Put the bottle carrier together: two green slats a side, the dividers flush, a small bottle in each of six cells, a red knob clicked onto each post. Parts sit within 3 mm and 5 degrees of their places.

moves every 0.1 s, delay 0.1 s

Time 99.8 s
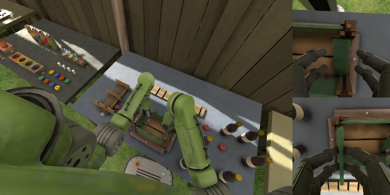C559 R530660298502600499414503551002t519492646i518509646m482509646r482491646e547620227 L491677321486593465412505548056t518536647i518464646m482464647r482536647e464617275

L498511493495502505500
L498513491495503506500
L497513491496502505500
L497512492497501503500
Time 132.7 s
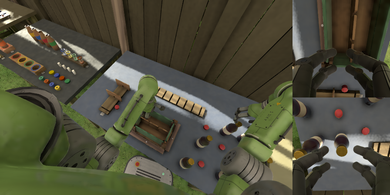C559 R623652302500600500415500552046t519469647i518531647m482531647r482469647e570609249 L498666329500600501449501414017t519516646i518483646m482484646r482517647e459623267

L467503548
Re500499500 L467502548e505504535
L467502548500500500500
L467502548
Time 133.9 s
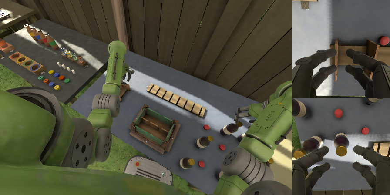C559 R623651301500600500415500552046t519469647i518531647m482531647r482469647e570608248 L460669388500600499449499414017t519516646i518483646m482484646r482517647e456615313

L497511504
L500504500
L501500499501501500500
R500500499
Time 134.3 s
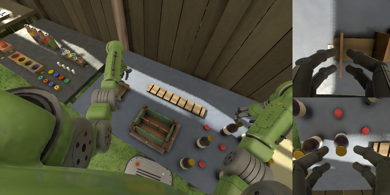C559 R623651301500600500415500552046t519469647i518531647m482531647r482469647e570608248 L458673391500600500449500414017t519516646i518483646m482484646r482517647e456616314

hold
hold
L498506500
L496513501
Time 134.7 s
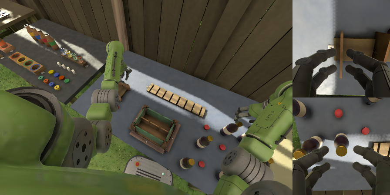C559 R623651301500600500415500552046t519469647i518531647m482531647r482469647e570608248 L459673391500600500448500415017t519516646i518483646m482484646r482517647e456616314

L493521502
L493525503t500499500i500502500m500501500r500498500
L495523502t500496501i500505500m500504501r500495500
L498516500
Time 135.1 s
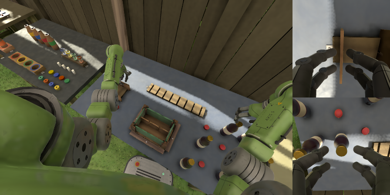C559 R623651301500600500415500552046t519469647i518531647m482531647r482469647e570608248 L456683392500600499448499415016t519516646i518484646m482484646r482516647e455617316

L499507499t500496500i500505500m500504500r500495500
L500502498t500494500i500505500m500506500r500495500
Lt500494500i500505500m500506500r500495500
Lt500495500i500505500m500505500r500495500
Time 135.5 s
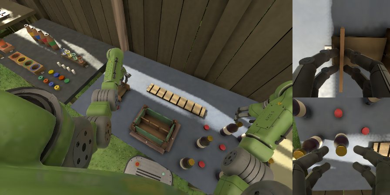C559 R623651301500600500415500552046t519469647i518531647m482531647r482469647e570608248 L456686393500600500448500415005t519510647i518490647m482489647r482510647e455618315

Lt500497498i500505498m500505498r500495498
Lt500488494i500518491m500517491r500483491
Lt500480489i500529483m500529483r500472483
Lt500476486i500532479m500532479r500468479
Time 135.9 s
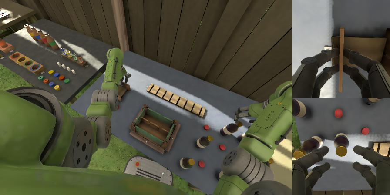C559 R623651301500600500415500552046t519469647i518531647m482531647r482469647e570608248 L456686393500600500448500415001t519508647i518491646m482491647r482508646e455618315

L500499498t500477487r500469480
Lt500478487m500531480
hold
hold
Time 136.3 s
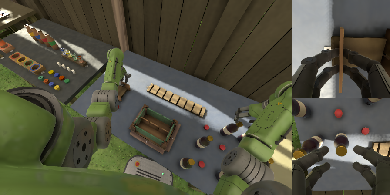C559 R623651301500600500415500552046t519469647i518531647m482531647r482469647e570608248 L456686392500600500448500415000t519507646i518492646m482492646r482508646e455618315

hold
L500498499
L500491499
L500482499
L501469497500501500500
L503459493500503500500e502495495
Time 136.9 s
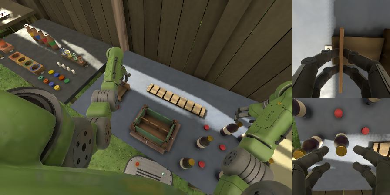C559 R623651301500600500415500552046t519469647i518531647m482531647r482469647e570608248 L456681392500600500448500415000t519507646i518492646m482492646r482508646e455617314

L509456481500507500500e504500488
L515459469500511500500
L520470457500516500500
L524482450499519500500
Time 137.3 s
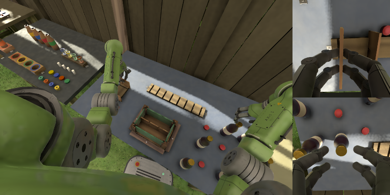C559 R623652301500600500415500552046t519469647i518531647m482531647r482469647e570609248 L460665384500600501438501421000t519507646i518492646m482492646r482508646e457619305

L527491447498520500500
L528493448499520500500
L530494448499520500500
L532494449498521500500
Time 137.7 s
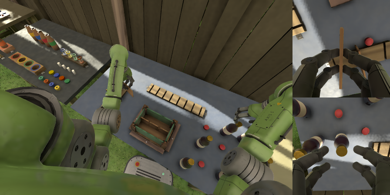C559 R623652301500600500415500552046t519469647i518531647m482531647r482469647e570609248 L471661363500600502419501441000t519507646i518492646m482492646r482508646e459622287

L533494450498521500500
L534494451499521500500
L535494452499520499500
L537494453498520499500
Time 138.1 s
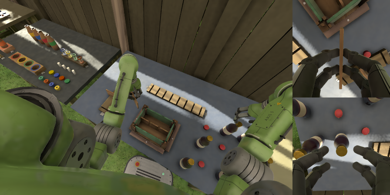C559 R623652302500600500415500552046t519469647i518531647m482531647r482469647e570609249 L484658343499600502406500467000t519507646i518492646m482492646r482508646e459621272

L537494454498521500500
L539494455499521500500
L541494456499521499500
L541494457499520499500
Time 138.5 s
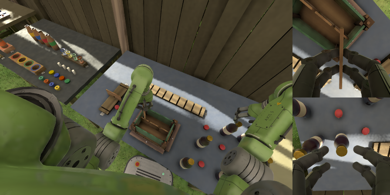C559 R623652302500600500415500552046t519469647i518531647m482531647r482469647e570609249 L499655324500600501400500495000t519507646i518492646m482492646r482508646e458619264

Re500501500 L541495459499520499500e500489494
L539497461499519499500e503493498
L527505472499513499500e503501500
L514511485499507499500e502505500
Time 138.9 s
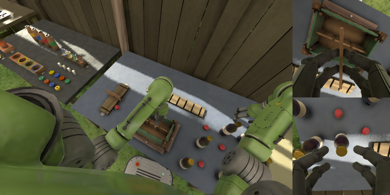C559 R623653302500600500415500552046t519469647i518531647m482531647r482469647e570610249 L515654308500600501402500522000t519507646i518492646m482492646r482508646e458618262

L505510494
L501504498499501500500
hold
L499499499
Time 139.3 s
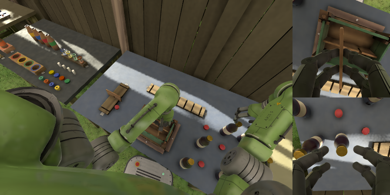C559 R623652302500600500415500552046t519469647i518531647m482531647r482469647e570609249 L517657306500600500403500526000t519507646i518492646m482492646r482508646e459618262

L499500499500500499500
L499502498500501499500
L498506498500502499500
L498510499
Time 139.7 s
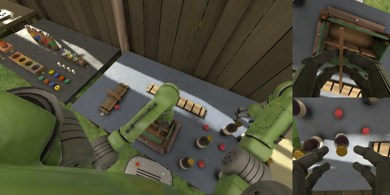C559 R623652302500600500415500552046t519469647i518531647m482531647r482469647e570609249 L517658306501600500404501526000t519507646i518492646m482492646r482508646e458619262

L499513500500502500500
L499511500500508500500e499504499
L499508499500514500500e499502499
L499506499500518500500
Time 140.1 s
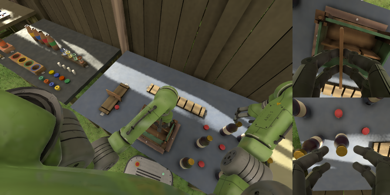C559 R623652302500600500415500552046t519469647i518531647m482531647r482469647e570609249 L517662306501600499405501531000t519507646i518492646m482492646r482508646e458621261

L499507499501518500500
L499510499501512500500
L499514499500505500500
L499518499
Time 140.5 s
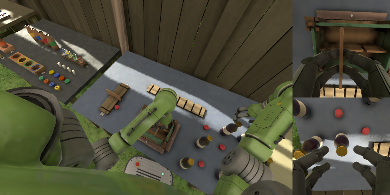C559 R623652302500600500415500552046t519469647i518531647m482531647r482469647e570609249 L517666306501600500415501552000t519507646i518492646m482492646r482508646e457624261

L499519500
L499520499
L499520499
L499519499
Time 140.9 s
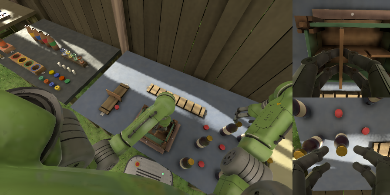C559 R623652302500600500415500552046t519469647i518531647m482531647r482469647e570609249 L517675306500600499415501553000t519507646i518492646m482492646r482508646e457628260

L499518499
L499515499
L499511499
L499506499
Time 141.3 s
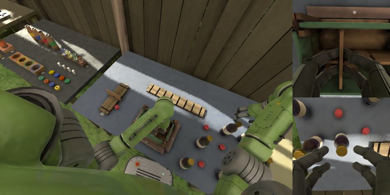C559 R623652302500600500415500552046t519469647i518531647m482531647r482469647e570609249 L517682306500600499415501553000t519507646i518492646m482492646r482508646e456630260

hold
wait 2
L499501499t500488494i500517492m500516492r500483492
L499500499t500501500i500501500m500501500r500499500
Li500499500m500499500r500501500
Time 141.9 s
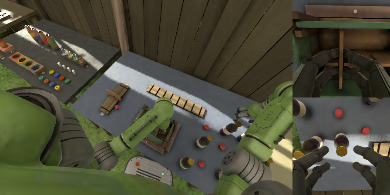C559 R623652302500600500415500552046t519469647i518531647m482531647r482469647e570609249 L517682306501600500415501553002t519509646i518491646m482491646r482509646e456630260

Lt500501500i500499500m500499500r500501500
Lt500501499i500499499m500499499r500501499
Lt500502500i500498500m500498500r500502500
Lt500507500i500493500m500493500r500507500
Lt500507500
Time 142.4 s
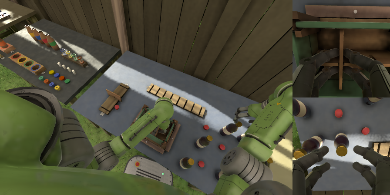C559 R623652302500600500415500552046t519469647i518531647m482531647r482469647e570609249 L517682306501600499415501553006t519511646i518489646m482489646r482511646e456630260

L498499499t500505500i500495500
Li500498500
hold
hold
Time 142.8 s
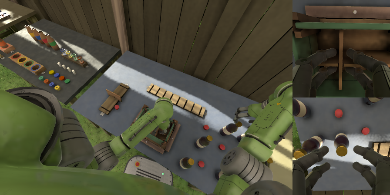C559 R623652302500600500415500552046t519469647i518531647m482531647r482469647e570609249 L517682306501600499415501553018t519517646i518483646m482483646r482517646e456630260

L499492500
L499482500
L497467502500499500500t500497499i500505498m500505498r500495498
L494459506500496500500t500499500i500501500m500501500r500499500
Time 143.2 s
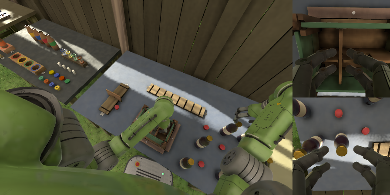C559 R623652302500600500415500552046t519469647i518531647m482531647r482469647e570609249 L517675306501600500415501552017t519517646i518484646m482483646r482516646e456628260

L486467516500490500500t500498499i500504499m500504499r500496499
L478482525500484500500t500501501i500498501m500498501r500502501
L473494531500481500500
L472499532500481500500
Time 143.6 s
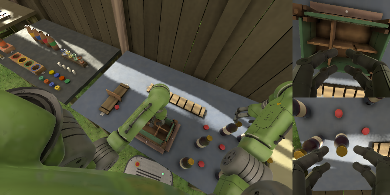C559 R623652302500600500415500552046t519469647i518531647m482531647r482469647e570609249 L509666316501600500406501535015t519516646i518485646m482484646r482515646e457623262

L472501532500481501500e504502509
L472501531501480501500e504503511
L472502530501480501500
L471501529501480500500
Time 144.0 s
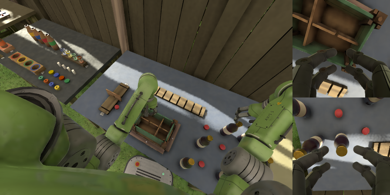C559 R623651302500600500415500552046t519469647i518531647m482531647r482469647e570609249 L498666329501600500400501507017t519516647i518484646m482484646r482516646e459622266

L470501528501481500500
L470501528501481500500
L469502526501481501500
L468501525500480501500
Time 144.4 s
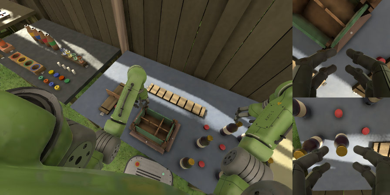C559 R623651302500600500415500552046t519469647i518531647m482531647r482469647e570609249 L486667341501600500402501480017t519516647i518484646m482484646r482516646e459622271

L467501524500480501500
L466500524501481500500
L465501522501481500500
L464501521501480501500
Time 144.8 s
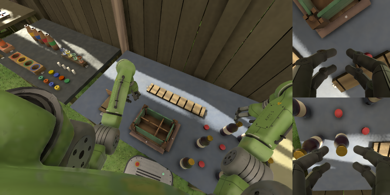C559 R623651302500600500415500552046t519469647i518531647m482531647r482469647e570609249 L473667351501600500412501453017t519516647i518484646m482484646r482516646e458621277

L464501519501480501500
L463501519501481501500
L463501519500481500500
L463501518500481500500
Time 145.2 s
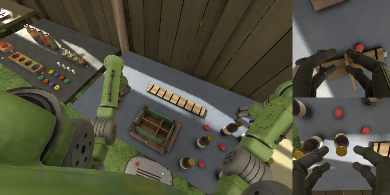C559 R623651302500600500415500552046t519469647i518531647m482531647r482469647e570609249 L458668360501600500428500430017t519516647i518484646m482484646r482516646e455619284

L463502518501481501500
L466504516501482501500
L476509511501488501500
L488512505501494501500
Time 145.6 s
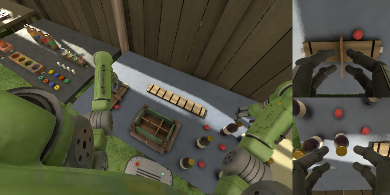C559 R623651301500600500415500552046t519469647i518531647m482531647r482469647e571609248 L445670367500600500447500415017t519516647i518484646m482484646r482516646e452618291

L496509501
L499503499500499500500
hold
hold
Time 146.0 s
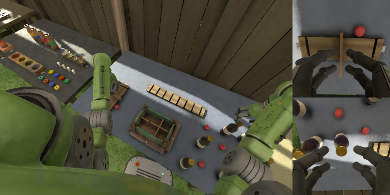C559 R623651301500600500415500552046t519469647i518531647m482531647r482469647e571609248 L444673368500600500449500414017t519516647i518484646m482484646r482516646e451619291

L500500499
hold
hold
L501500499
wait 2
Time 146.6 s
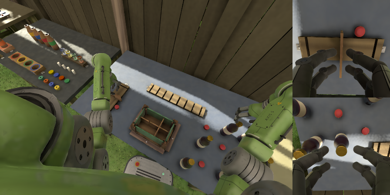C559 R623651301500600500415500552046t519469647i518531647m482531647r482469647e571609249 L444673368500600500449500414017t519516647i518484646m482484646r482516646e451619291

hold
L498506500
L495514502
L493523503
L493526503t500497500i500502500m500502500r500498500
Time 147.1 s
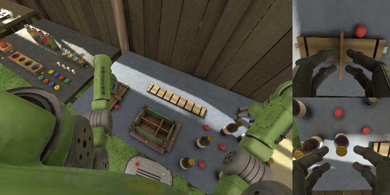C559 R623651302500600500415500552046t519469647i518531647m482531647r482469647e571609249 L443677368500600500449500414017t519516647i518484646m482484646r482516646e451621292

L496522501t500495500i500504500m500504500r500496500
L498515499t500495500
L500507499t500495500i500504500m500504500r500495500
Lt500495500i500504500m500504500r500495500
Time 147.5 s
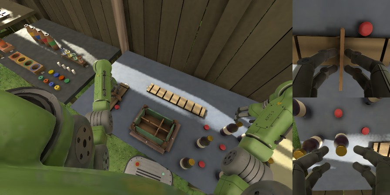C559 R623651301500600500415500552046t519469647i518531647m482531647r482469647e571609248 L442686369500600500448500414009t519512647i518487646m482487646r482513646e451623292

L500499499t500495500i500504500m500504500
Lt500495500i500505500m500505500r500495500
Lt500500499i500499500m500500501r500495500
Lt500495498i500506498m500506498r500495498
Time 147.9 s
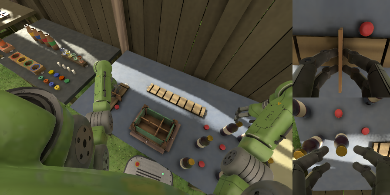C559 R623651302500600500415500552046t519469647i518531647m482531647r482469647e571609249 L442686369500600500448500414003t519508648i518489647m482489647r482509647e450623292

Lt500486493i500519491m500519491r500483491
Lt500478488i500531482m500530481r500473482
L500495499t500476486i500533479m500533479r500469480
L500487499r500470481
